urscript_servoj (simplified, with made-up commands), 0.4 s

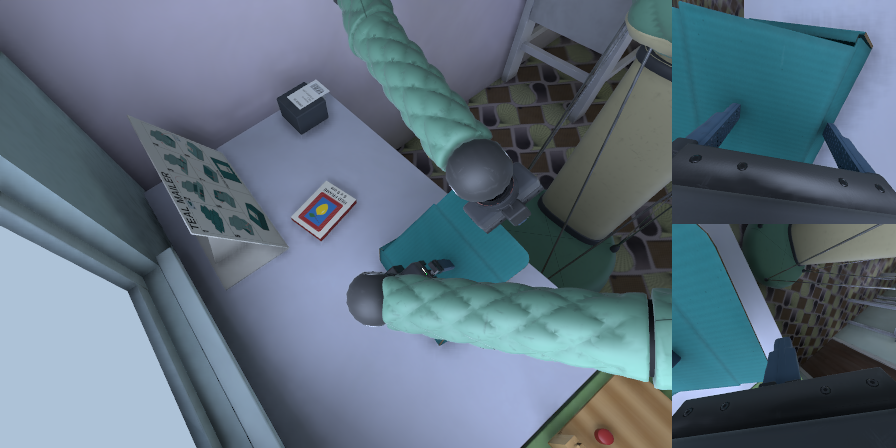R joints 69 35 -87 110 102 -81 -7, 580 2 236, -47 25 -84, -85 12 51, 0. L joints 79 11 -112 65 122 -89 -48, 751 -35 110, -65 2 -76, 75 -11 -65, 110. Torso joints 866. Base. Camera 988 109 839, -21 -45 -87, -79 60 -12
right: servoj([1.2060, 0.6096, -1.5145, 1.9255, 1.7830, -1.4127, -0.1213])
right: rq_move(255)
left: servoj([1.3821, 0.1932, -1.9613, 1.1385, 2.1218, -1.5620, -0.8425])
left: rq_move(0)
set_torso([0.866])
set_base([0.000, 0.000, 0.0000])

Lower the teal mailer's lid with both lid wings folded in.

right: servoj([1.2021, 0.6082, -1.5157, 1.9185, 1.7792, -1.4110, -0.1275])
left: servoj([1.3814, 0.1930, -1.9605, 1.1382, 2.1197, -1.5613, -0.8425])
set_base([0.000, 0.000, -0.0005])
